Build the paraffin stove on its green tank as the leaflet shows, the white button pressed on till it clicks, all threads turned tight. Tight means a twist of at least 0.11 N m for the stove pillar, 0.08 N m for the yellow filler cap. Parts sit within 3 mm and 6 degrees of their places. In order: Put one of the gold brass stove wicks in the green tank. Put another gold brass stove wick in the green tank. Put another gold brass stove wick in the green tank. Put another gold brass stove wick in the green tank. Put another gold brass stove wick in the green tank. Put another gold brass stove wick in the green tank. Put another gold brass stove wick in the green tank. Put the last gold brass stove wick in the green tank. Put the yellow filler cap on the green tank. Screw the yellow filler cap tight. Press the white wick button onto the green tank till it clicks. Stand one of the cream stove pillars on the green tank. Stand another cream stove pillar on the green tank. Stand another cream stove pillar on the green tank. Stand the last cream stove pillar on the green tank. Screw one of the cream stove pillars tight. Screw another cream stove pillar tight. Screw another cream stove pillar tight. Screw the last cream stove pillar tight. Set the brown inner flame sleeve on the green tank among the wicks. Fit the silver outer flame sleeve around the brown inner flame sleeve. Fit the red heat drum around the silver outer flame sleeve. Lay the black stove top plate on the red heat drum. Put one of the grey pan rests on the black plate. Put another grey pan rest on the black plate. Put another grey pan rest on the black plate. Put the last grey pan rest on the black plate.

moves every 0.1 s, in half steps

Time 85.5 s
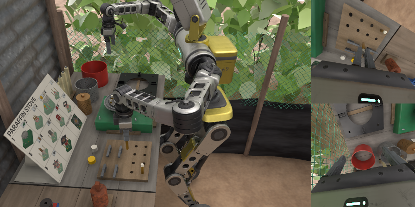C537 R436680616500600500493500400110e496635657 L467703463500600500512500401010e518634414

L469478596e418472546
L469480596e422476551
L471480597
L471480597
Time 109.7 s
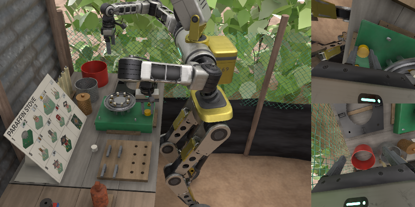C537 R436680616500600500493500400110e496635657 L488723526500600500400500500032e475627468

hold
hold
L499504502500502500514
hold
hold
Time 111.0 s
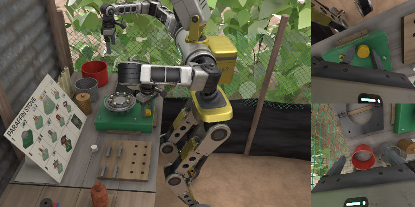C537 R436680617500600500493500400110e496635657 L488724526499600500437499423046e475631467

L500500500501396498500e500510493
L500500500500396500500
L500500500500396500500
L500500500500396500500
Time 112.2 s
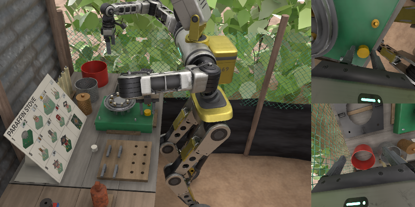C537 R436680616500600500493500400110e496635657 L488724526501600500598499517046e475640461

L500500500500396500500e501510494
L500500500500396500500
L500500500500394500500
L500500500500394500500
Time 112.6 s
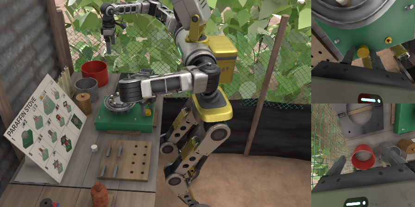C537 R436680617500600500493500400110e496635657 L488724526501600500558500582046e475644459

L500500500500396500500
L500500500500396500500
L500500500500396500500e503516495
L500500500500420500500
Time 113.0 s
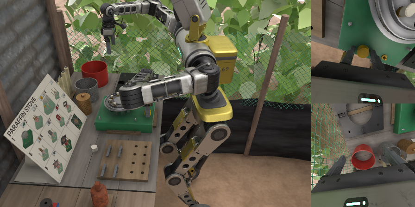C537 R436680616500600500493500400110e496635657 L488724526501600500493500600046e476648457

L500500500500462500500
L500500500500490500500
hold
L502500501500500500481
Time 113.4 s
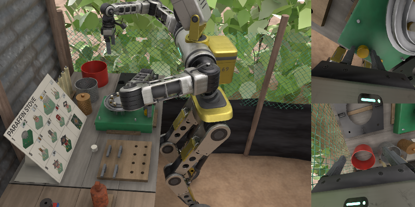C537 R436680617500600500493500400110e496635657 L488724526500600500466500594046e476649457

hold
L500500500
hold
L500500500500524500500
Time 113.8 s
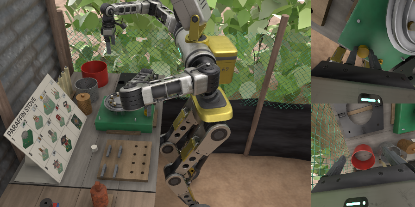C537 R436680616500600500493500400110e496635657 L488724526501600500466500594033e476649457

L500500500500564500500
L500500500500592500500
L500500500500602500500e495476511
L500500500500604500500
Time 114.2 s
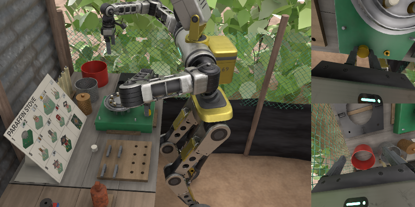C537 R436681616500600500493500400110e496635657 L488724526501600500525500597033e476646459

L500500500500604500500
L500500500499604502500
L500500500500604500500e496476510
L500500500500602500500
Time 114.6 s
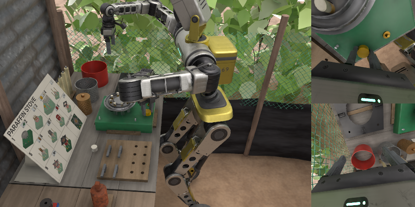C537 R436680616500600500493500400110e496635657 L488724526501600500586499551033e475642460

L500500500500602500500
L500500500500604500500
L500500500500604500500
L498500499500604500500
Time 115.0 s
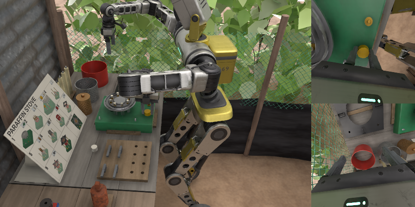C537 R436680616500600500493500400110e496635657 L488724526501600500597499477033e475638462

L498500499500604500500e499480509
L498500499500602500500
L498500499500602500500
L498500499499604502500
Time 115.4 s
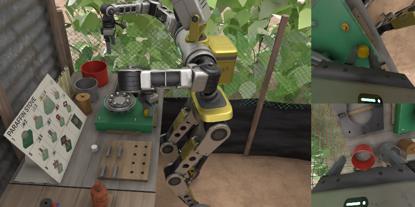C537 R436680617500600500493500400110e496635657 L488724526500600500554500416033e475635464

L498500499499604502500e499482509
L498500499500602500500
L498500499500602500500
L498500499500604500500e501484510
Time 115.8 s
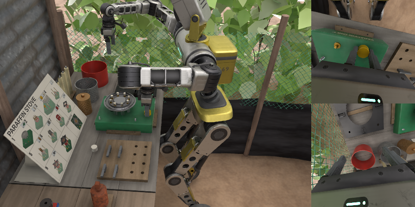C537 R436680617500600500493500400110e496635657 L488724526500600500480500402033e475632465

L498500499500604500500
L499500502500604500500
L499500502500604500500
L499500502500580500500
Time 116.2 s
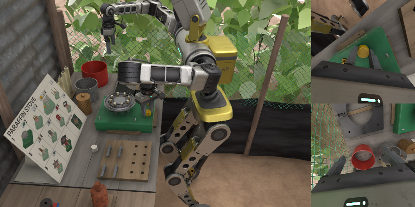C537 R436680616500600500493500400110e496635657 L488724526500600500417500444033e475629467

L499500502500538500500e500490507
L500500500500510500500
hold
hold
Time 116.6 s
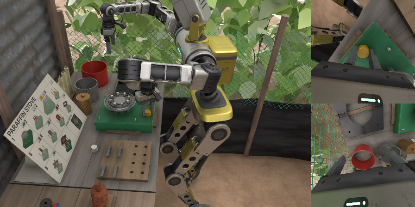C537 R436680616500600500493500400110e496635657 L488724526500600500409500459033e475628468

L499500502500500500513
hold
L500500500
hold
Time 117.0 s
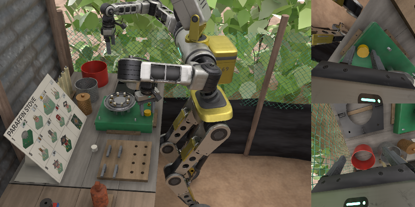C537 R436680617500600500493500400110e496635657 L488724526500600500409500459046e475628468

L501500498500476500500
L500500500500436500500
L500500500502406501500
L500500500502398501500
